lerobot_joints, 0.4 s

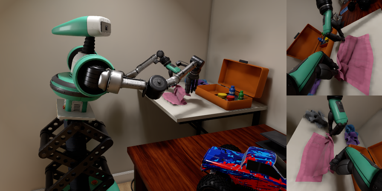R joints 85 14 -45 52 74 -85 -32, 654 -61 73, -13 0 -99, 46 89 -6, 0, tips 15 41 125, 23 51 126, 5 46 124, -12 46 122, -28 49 110. L joints 64 12 -19 80 46 -89 -30, 652 97 80, 12 0 -99, -59 80 -7, 0, tips 14 -41 125, 22 -53 127, 4 -47 124, -13 -47 122, -27 -49 109. Torso joints 189. Base. Camera -102 -1298 498, 33 89 -31, 94 -35 1
{"right_j1.pos": 84.6, "right_j2.pos": 14.0, "right_j3.pos": -44.6, "right_j4.pos": 52.4, "right_j5.pos": 74.4, "right_j6.pos": -85.3, "right_j7.pos": -32.5, "right_grip.pos": 0, "right_thumb_x.pos": 14.5, "right_thumb_y.pos": 41.0, "right_thumb_z.pos": 124.9, "right_index_x.pos": 22.8, "right_index_y.pos": 50.6, "right_index_z.pos": 125.8, "right_middle_x.pos": 4.7, "right_middle_y.pos": 45.5, "right_middle_z.pos": 124.5, "right_ring_x.pos": -12.1, "right_ring_y.pos": 46.4, "right_ring_z.pos": 121.8, "right_little_x.pos": -27.6, "right_little_y.pos": 49.0, "right_little_z.pos": 109.5, "left_j1.pos": 64.4, "left_j2.pos": 12.0, "left_j3.pos": -18.9, "left_j4.pos": 79.6, "left_j5.pos": 45.6, "left_j6.pos": -88.6, "left_j7.pos": -29.7, "left_grip.pos": 0, "left_thumb_x.pos": 13.8, "left_thumb_y.pos": -41.5, "left_thumb_z.pos": 124.6, "left_index_x.pos": 21.9, "left_index_y.pos": -53.4, "left_index_z.pos": 126.6, "left_middle_x.pos": 4.0, "left_middle_y.pos": -46.8, "left_middle_z.pos": 124.3, "left_ring_x.pos": -12.7, "left_ring_y.pos": -47.2, "left_ring_z.pos": 121.6, "left_little_x.pos": -27.1, "left_little_y.pos": -49.1, "left_little_z.pos": 109.4, "t1.pos": 189.1, "forward.pos": 0.0, "left.pos": 0.0, "turn_left.pos": 0.0}

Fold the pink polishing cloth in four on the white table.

{"right_j1.pos": 83.6, "right_j2.pos": 12.4, "right_j3.pos": -44.4, "right_j4.pos": 48.6, "right_j5.pos": 76.7, "right_j6.pos": -88.5, "right_j7.pos": -34.8, "right_grip.pos": 0, "right_thumb_x.pos": 16.4, "right_thumb_y.pos": 57.5, "right_thumb_z.pos": 118.8, "right_index_x.pos": 20.3, "right_index_y.pos": 39.4, "right_index_z.pos": 121.7, "right_middle_x.pos": 4.3, "right_middle_y.pos": 43.4, "right_middle_z.pos": 123.5, "right_ring_x.pos": -12.2, "right_ring_y.pos": 47.3, "right_ring_z.pos": 121.7, "right_little_x.pos": -27.5, "right_little_y.pos": 49.4, "right_little_z.pos": 109.1, "left_j1.pos": 61.0, "left_j2.pos": 12.8, "left_j3.pos": -18.7, "left_j4.pos": 81.7, "left_j5.pos": 47.7, "left_j6.pos": -90.1, "left_j7.pos": -30.8, "left_grip.pos": 0, "left_thumb_x.pos": 16.5, "left_thumb_y.pos": -57.5, "left_thumb_z.pos": 118.7, "left_index_x.pos": 20.2, "left_index_y.pos": -41.3, "left_index_z.pos": 122.5, "left_middle_x.pos": 4.3, "left_middle_y.pos": -45.2, "left_middle_z.pos": 123.8, "left_ring_x.pos": -12.6, "left_ring_y.pos": -47.7, "left_ring_z.pos": 121.6, "left_little_x.pos": -27.5, "left_little_y.pos": -49.8, "left_little_z.pos": 109.4, "t1.pos": 189.0, "forward.pos": -0.1, "left.pos": 0.0, "turn_left.pos": 0.0}
